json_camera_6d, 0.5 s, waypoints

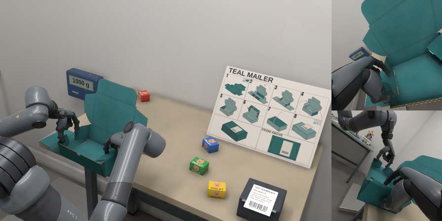R -182 161 1262, -32 66 68, -61 -69 38, 22, tips 15 23 123, 26 77 125, 6 44 67, -13 41 61. L -361 91 1335, 3 89 46, -32 45 -84, 32, tips 13 -16 123, 27 -84 125, 6 -44 75, -13 -40 66. Base. Camera 801, 5 -88 -48
{"right": {"position": [-0.182, 0.161, 1.262], "rotation": [-0.721, 0.296, -0.626, -0.614, -0.693, 0.378], "gripper": 0.022, "thumb": [0.015, 0.023, 0.123], "index": [0.026, 0.077, 0.125], "middle": [0.006, 0.044, 0.067], "ring": [-0.013, 0.041, 0.061]}, "left": {"position": [-0.361, 0.091, 1.335], "rotation": [0.947, 0.118, -0.300, -0.320, 0.445, -0.836], "gripper": 0.032, "thumb": [0.013, -0.016, 0.123], "index": [0.027, -0.084, 0.125], "middle": [0.006, -0.044, 0.075], "ring": [-0.013, -0.040, 0.066]}, "base": [0.000, 0.000, 0.000]}

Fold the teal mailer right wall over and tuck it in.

{"right": {"position": [-0.181, 0.169, 1.267], "rotation": [-0.723, 0.289, -0.628, -0.613, -0.689, 0.388], "gripper": 0.007, "thumb": [0.015, 0.026, 0.123], "index": [0.026, 0.070, 0.124], "middle": [0.006, 0.044, 0.068], "ring": [-0.013, 0.041, 0.061]}, "left": {"position": [-0.358, 0.069, 1.325], "rotation": [0.934, 0.134, -0.330, -0.355, 0.443, -0.823], "gripper": 0.019, "thumb": [0.017, -0.023, 0.123], "index": [0.026, -0.071, 0.125], "middle": [0.006, -0.044, 0.075], "ring": [-0.013, -0.040, 0.067]}, "base": [0.000, 0.000, 0.000]}
